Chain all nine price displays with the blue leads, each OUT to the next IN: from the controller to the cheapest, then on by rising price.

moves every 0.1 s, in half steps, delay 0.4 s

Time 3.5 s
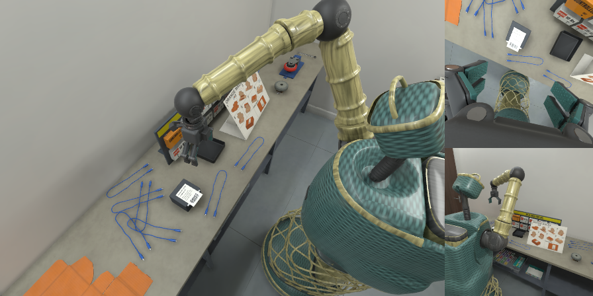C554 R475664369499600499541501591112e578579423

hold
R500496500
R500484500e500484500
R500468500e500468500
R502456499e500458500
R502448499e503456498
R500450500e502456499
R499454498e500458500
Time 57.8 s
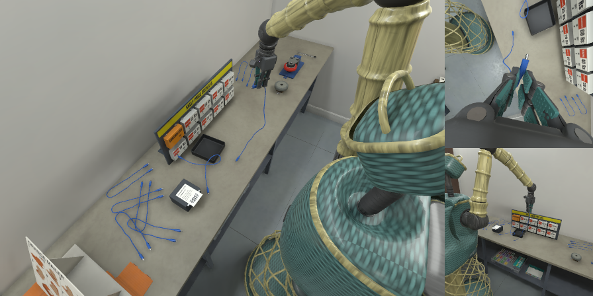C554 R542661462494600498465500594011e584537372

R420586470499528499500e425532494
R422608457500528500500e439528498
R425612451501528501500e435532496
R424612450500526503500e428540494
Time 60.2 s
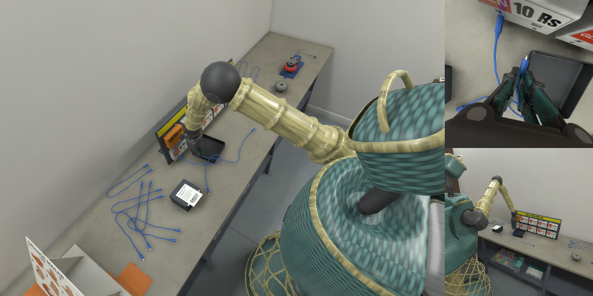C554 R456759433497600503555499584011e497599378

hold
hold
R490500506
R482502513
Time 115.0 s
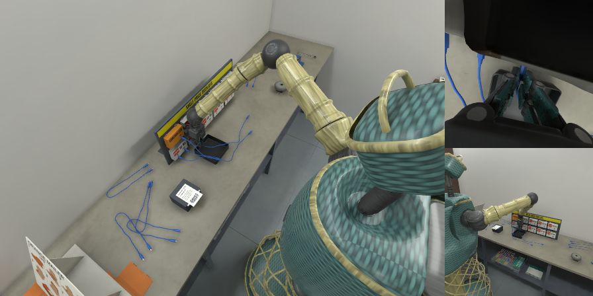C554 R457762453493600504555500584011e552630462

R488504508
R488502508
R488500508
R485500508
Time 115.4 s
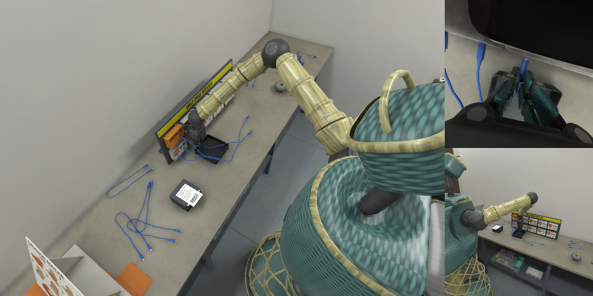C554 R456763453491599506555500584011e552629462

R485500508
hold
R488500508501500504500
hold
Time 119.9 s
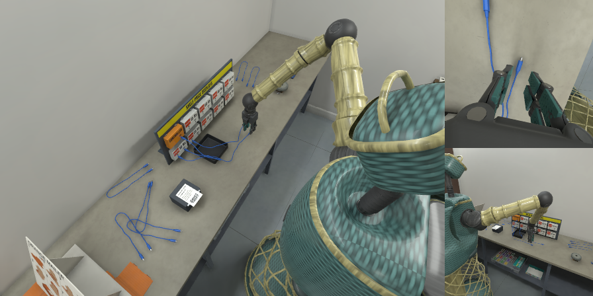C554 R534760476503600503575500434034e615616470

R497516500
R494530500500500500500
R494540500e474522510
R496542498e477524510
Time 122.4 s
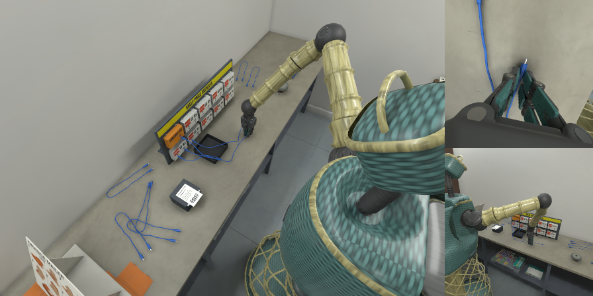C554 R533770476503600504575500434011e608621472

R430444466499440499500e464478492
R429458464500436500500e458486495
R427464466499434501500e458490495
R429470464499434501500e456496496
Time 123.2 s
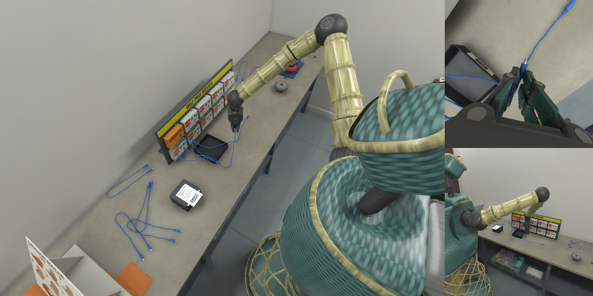C554 R510745465500600505600500501011e603610468

R422474463499436501500e445502492
R414474464499440501500e438504491
R410474465500446500500e434506489
R413480471500462500500
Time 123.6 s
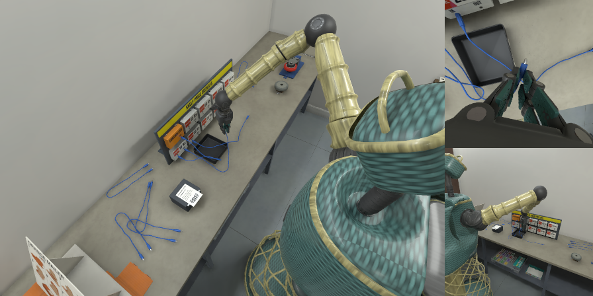C554 R495739458498600504587500549011e592610467

R419488481500480503500
R434498494500492503500
R450506507
R468508509e475516498
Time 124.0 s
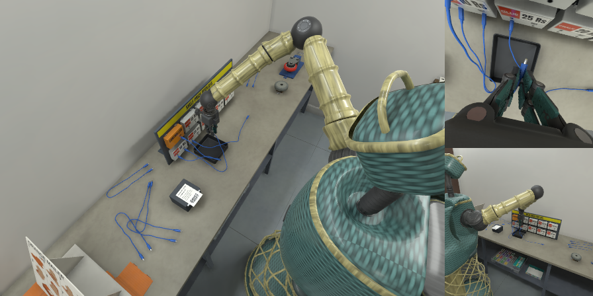C554 R476734450497600502560500580011e579611464

R482506510
R494504505
hold
hold
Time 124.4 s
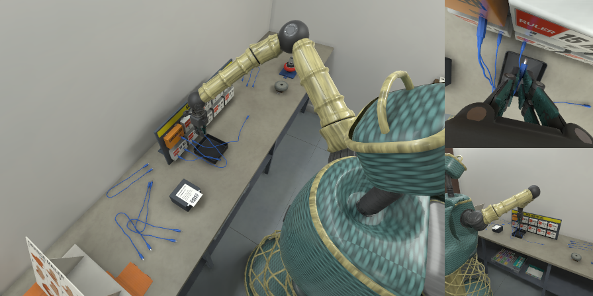C554 R463734450496600502555500584011e566612461

hold
hold
R489498502
R478496506
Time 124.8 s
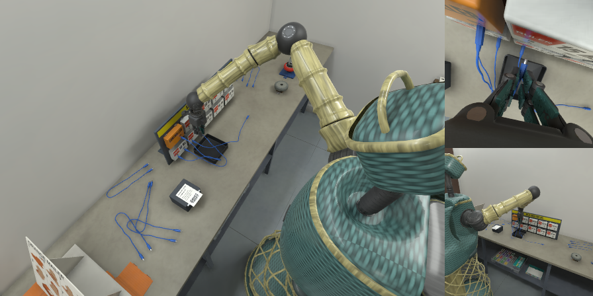C554 R462734451496600502555501584011e565614461

R477496507
R481498509
R487500509
R488500508
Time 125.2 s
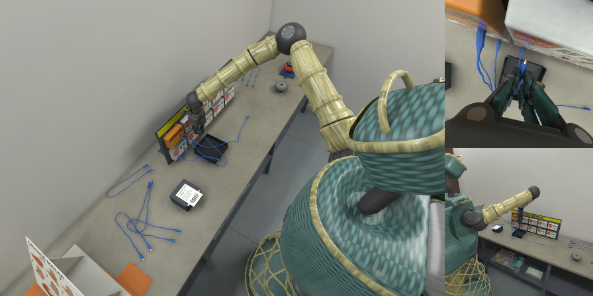C554 R460734451496600502555501584011e564614461

R488500505
R488498505
R485498508e493510501
R481500512
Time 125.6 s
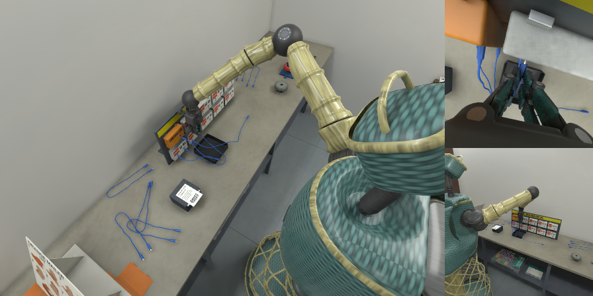C554 R456734454496600502555500584011e561615460

R482500510
R485500508
hold
hold
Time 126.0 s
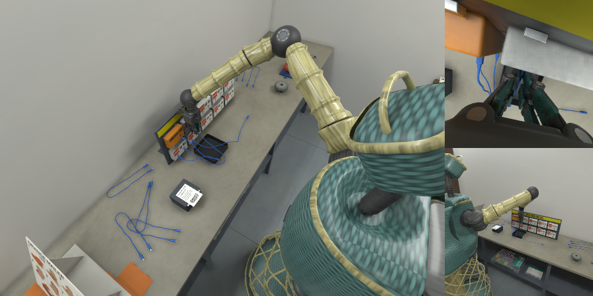C554 R454734455496600502555500584011e559616460

hold
R493500504
R496500501503500503515
hold
hold
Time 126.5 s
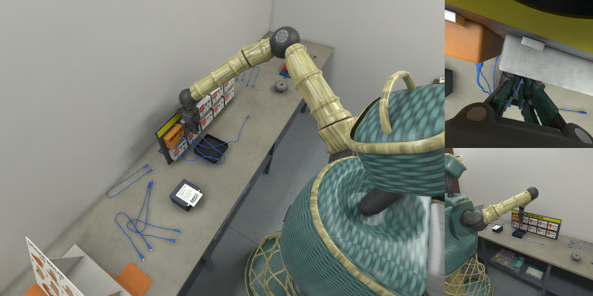C554 R454734455497600501555500584011e558617460

hold
hold
R503500500
hold
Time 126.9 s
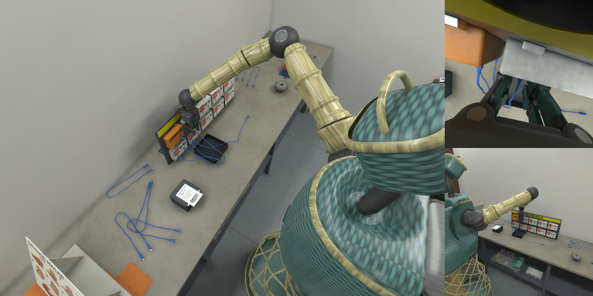C554 R453734456497600502555500584026e558616460

R499500499
hold
hold
hold
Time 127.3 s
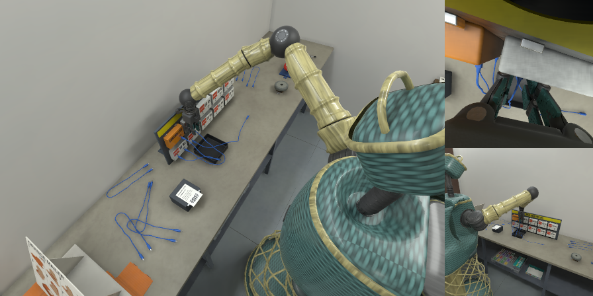C554 R453734456496600503555500584026e558616460

R507492493
R516484488
R532468479e534478505
R546452470e551468506
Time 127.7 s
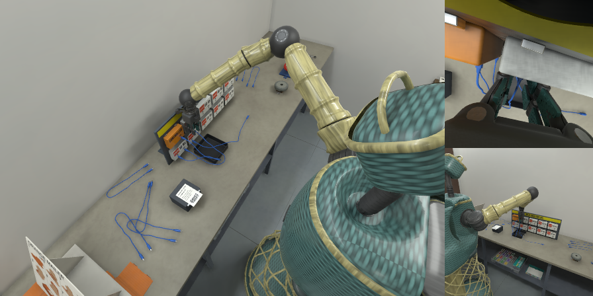C554 R453734456496600503555500584026e558616460

R559432464e566456503
R563414460e574448499
R558398462499500499500e575446495
R547390469e569450490
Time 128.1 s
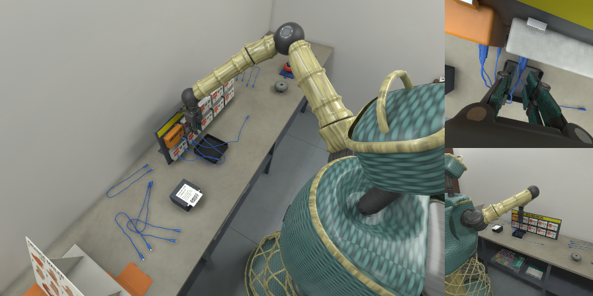C554 R458729452496600503555500584026e562613460

R530396479e555460489
R515406490e539468490
R504422496e525474489
R501440499e515480490
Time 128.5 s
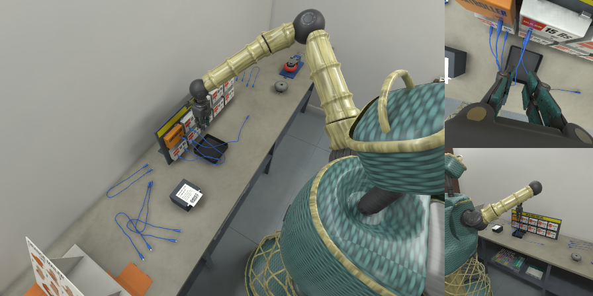C554 R470710444495600502555501584026e577603460

R499458499e507486493
R499474499
R500490500
R500498500
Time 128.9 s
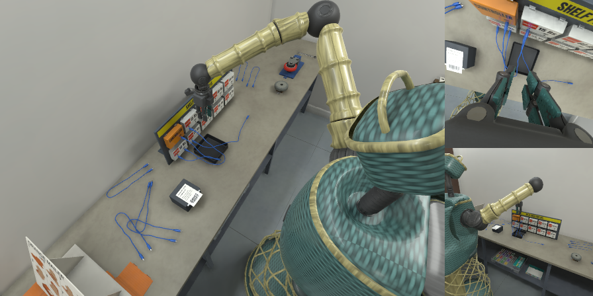C554 R474692442496600502555501584026e587595458

hold
hold
hold
hold
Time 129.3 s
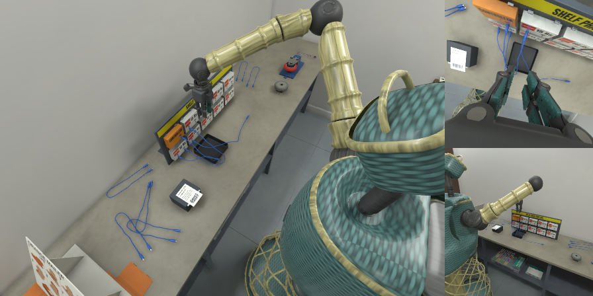C554 R474687443496600502555500584026e589593457

R500500497
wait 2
R499500499
hold
B501500500
B509500500
B523500500
B536500499
B541500499
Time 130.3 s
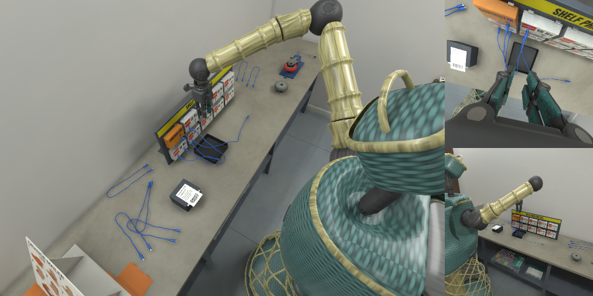C554 R474687442496600502555500584026e588593457

B538500500
B527500500
hold
hold
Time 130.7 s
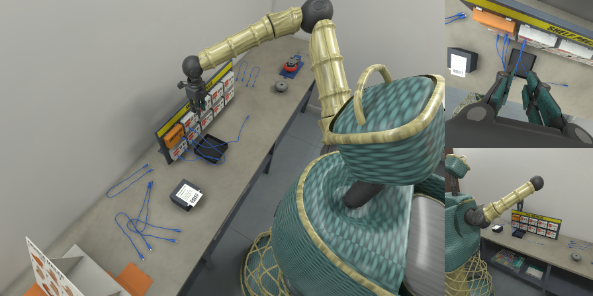C554 R464687448496600502555500584026e581593461

R506492495500500500508
R499488499500498500500
R494480500500494500500
R494458487500486500500
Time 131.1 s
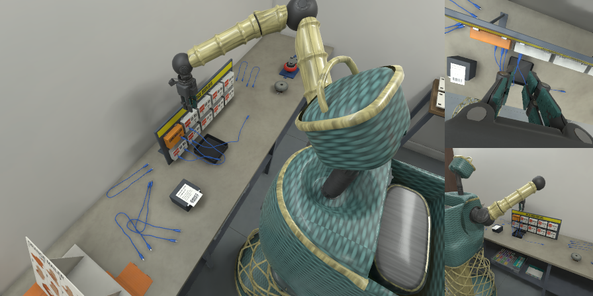C554 R456688453496600502555500584026e571593467

R491444465500478500500
R474468432500468500500e471490488
R459508405500458500500e444500488
R454542397500450500500e428506489
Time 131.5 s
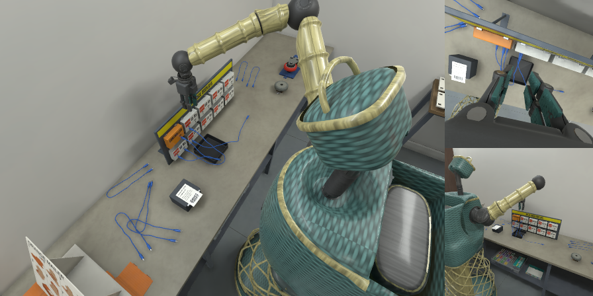C554 R456684453496600502552501585034e572592467

R457556400500448500500e424514490
R461560401500444500500e423522491
R462560403499442501500e421526489
R459560403499440501500e420528488
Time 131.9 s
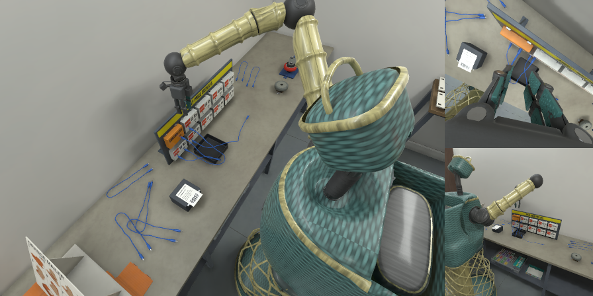C554 R450680437496600501528500596034e566590464

R460560404499438501500e417534485
R463560407499436501500e419538484
R463558410499436501500e419540481
R462558408499434501500e418542477
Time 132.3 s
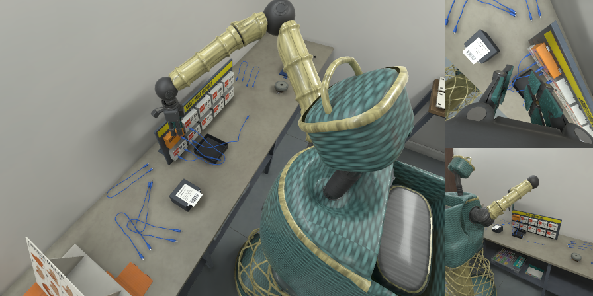C554 R441693417496600500486500599034e549593461

R462560408499434501500e418546474
R465558409499434501500e418548471
R465556409499434501500e420550467
R463558410499436501500e419554462
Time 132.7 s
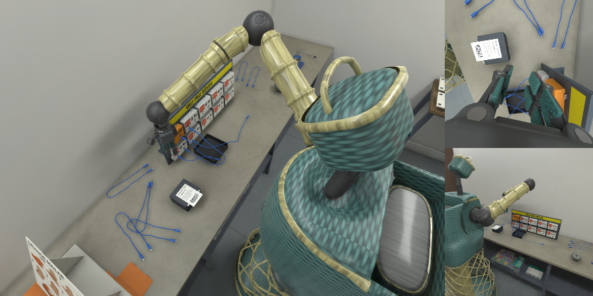C554 R433705397496600498442500582034e531601457

R463558410499436501500e420556458
R463558410499436501500e422554451
R465558409499438501500e424556447
R463558407499440501500e424560442
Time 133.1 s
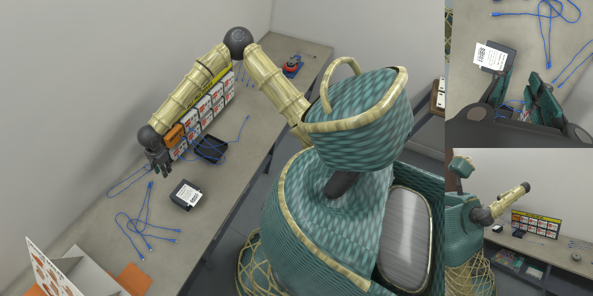C554 R425717378498600496411500545034e513610450

R462560406500440500500e427564439
R462562403500442500500
R461562401499446501500
R462562403499450501500e438566424
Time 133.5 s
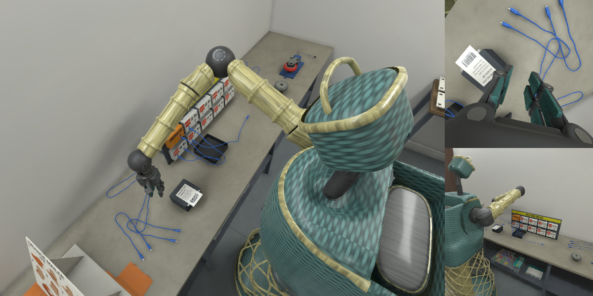C554 R417730358500600495400500499034e496622440

R463562404499452501500e443566420
R464558411499460501500e450558419
R467550420499470501500e460552428
R473540436500482503500e470540439
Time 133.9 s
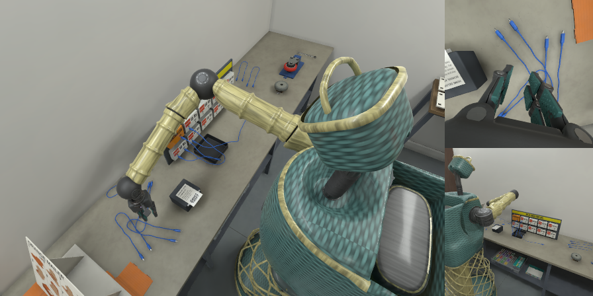C554 R409743337503600495409501458034e480635425

R479530452500490503500e478530450
R488520468e486524469
R493512480e493514483
R496506493
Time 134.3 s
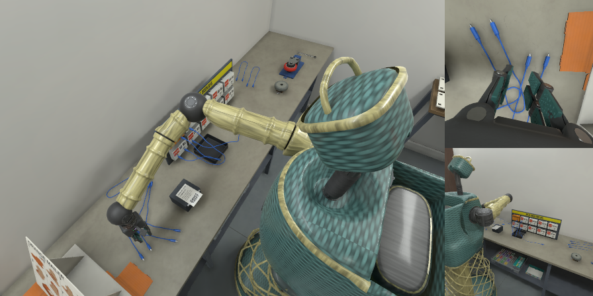C554 R401755319505600495424501435034e469649408

hold
R500500500
hold
hold
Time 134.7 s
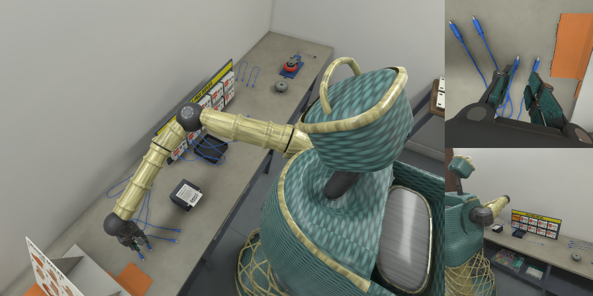C554 R399759313504600496426500433034e466654400

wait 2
R501500501
R500500503
R500500503
R500500500
hold
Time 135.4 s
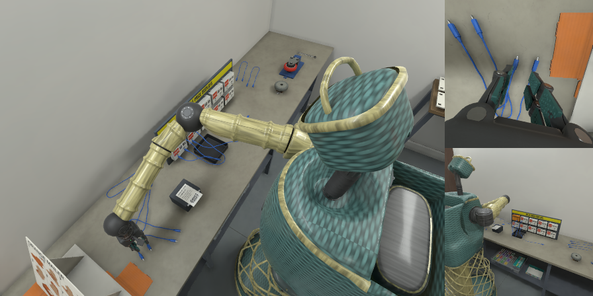C554 R399759313504600495426500433034e466654400

hold
R503502500504498502484
R507504499509498508500
R510508496516500515500
R510510496521500521500
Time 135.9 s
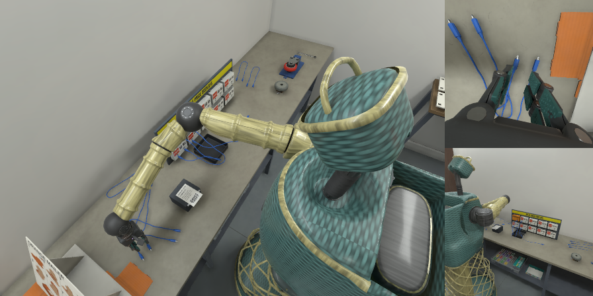C554 R399759313504600495426500433034e466654400

R511512498528500526500e492448446
R511512498531500529500e490450431
R510514499531500529500e490468434
R510516499528500526500e490504455
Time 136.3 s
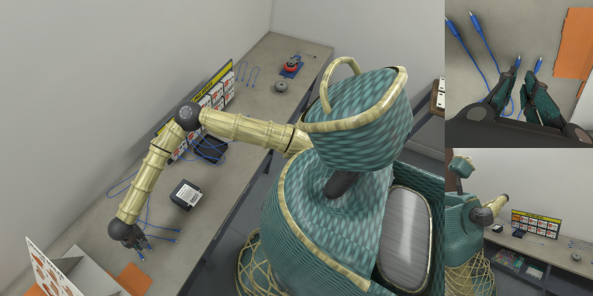C554 R400761313496600504426500433018e465650397

R510526499519500515500e491542487
R509532498509500508500e493558504
R504526499e497540508
R503516497e497522500
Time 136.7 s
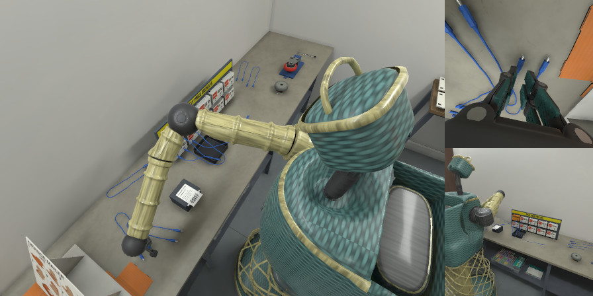C554 R402764313476594525426499433018e463640384

R501510499
R500508500500500500482
hold
hold
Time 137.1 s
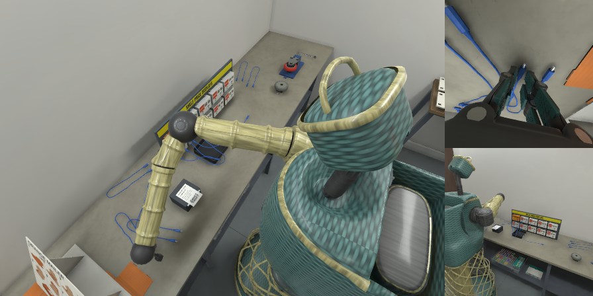C554 R404769313471591531426500433018e462649383

hold
hold
hold
R500494500
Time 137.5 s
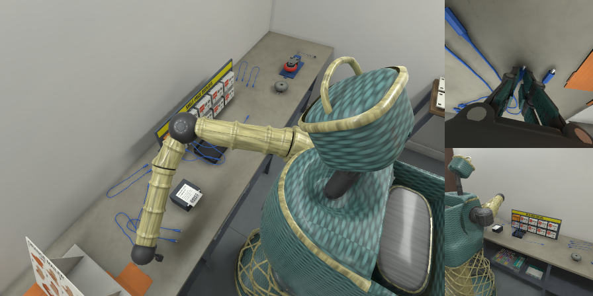C554 R404770312471591531426500433011e462650383

R501484499
R512466492
R524456484500496500500e505468506
R541462471500492500500e504472502
R556478461501490499500e501480489
R561500457501490499500e498490483
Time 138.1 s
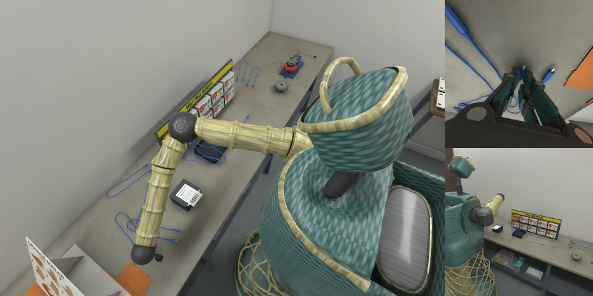C554 R404769312471590531426500433011e462649383

R555516462500492500500e495524491
R537528475e494554505
R519536488e495552507
R507530496e497536503
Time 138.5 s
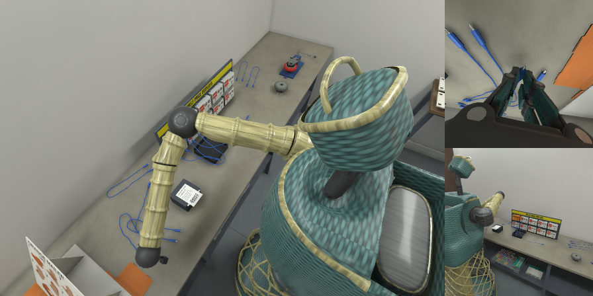C554 R412761307469590530430500429011e463643383

R503518497e499514499
R501508499e499506496
R500502500500498500515
R499500501
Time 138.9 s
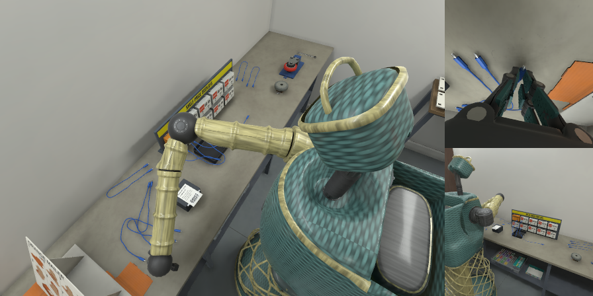C554 R420767301469590529432500427011e461651382

hold
hold
hold
hold
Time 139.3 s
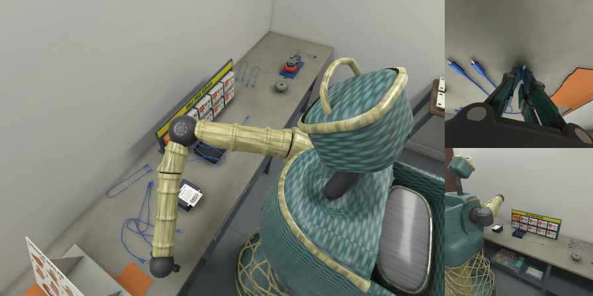C554 R421769301468590529433500426011e461653382

R500490500500500500508
R499478501497500497500
R494472505483500481500e511504555
R489474512468500464500e519530590
R486482518462502457500e524550599
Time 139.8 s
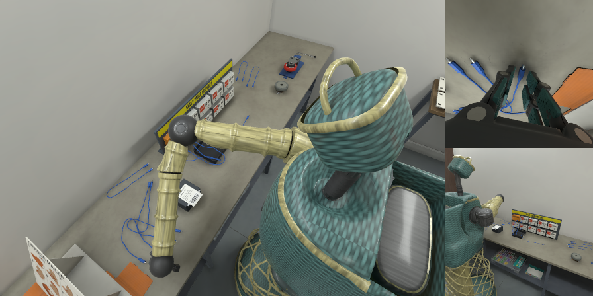C554 R421769301468590529433500426026e461653382

R485492516461500459500e523564584
R487498509471500470500e518552559
R490498506481500482500e511534533
R496498504492500491500e506518513
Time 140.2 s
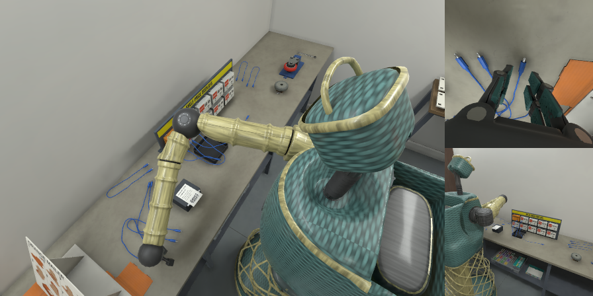C554 R419764302484598515433500426034e463654392

hold
hold
hold
hold
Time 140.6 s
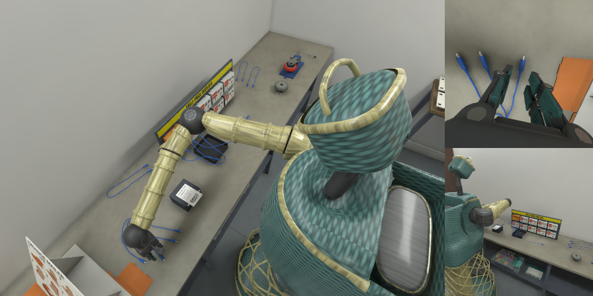C554 R417763304504600496433500426034e467664405

hold
hold
R499506499500498500489
R496512498500496500500
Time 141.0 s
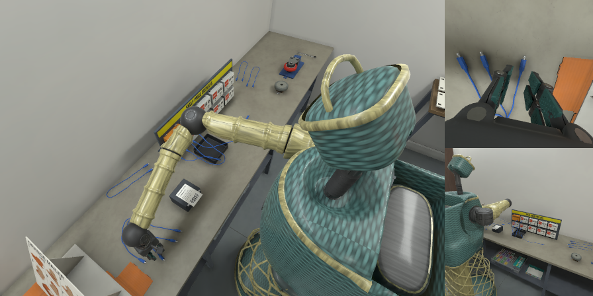C554 R417763305504600496433500426034e468665405

R494522500500492500500
R494530500500488500500
R497532500e498522491
R497526500e500522497
R500518500
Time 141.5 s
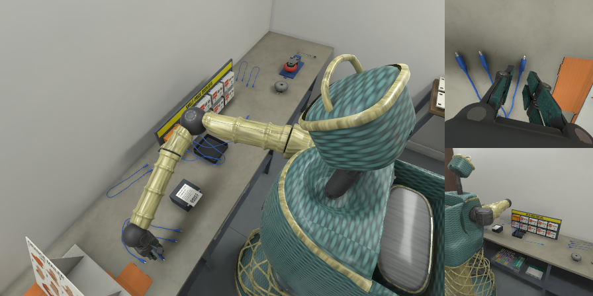C554 R416764304505600496434500425023e467665405

R501512499
R500506500
R500506500500498500500
R500506500500498500477
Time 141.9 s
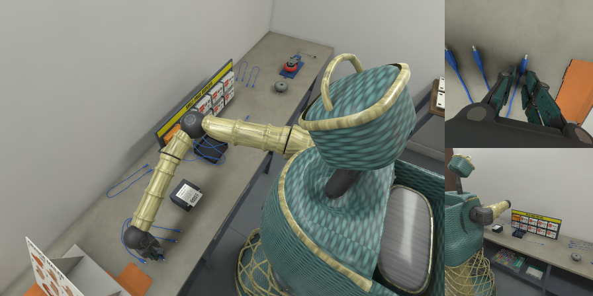C554 R415770305505600496438500422023e467669403

hold
hold
hold
hold
